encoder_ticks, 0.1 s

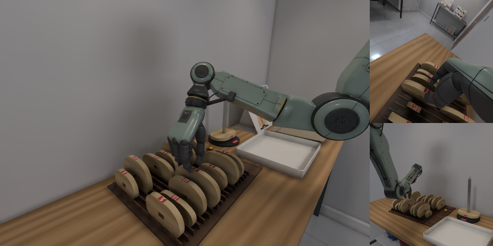R joints -10 17 94 30 -104 -62, 528 184 142, -10 -12 -99, 11 98 -13, 11, tips 19 35 148, 21 77 150, 8 52 90, -13 48 80. Torso joints 741. Camera 285 552 416, 57 -76 -31, -81 -59 -2
1929,2237,3122,2392,866,1344,11,19,35,148,21,77,150,8,52,90,-13,48,80,741

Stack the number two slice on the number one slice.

1929,2235,3121,2391,869,1343,11,20,36,148,21,78,150,8,52,90,-13,48,80,741
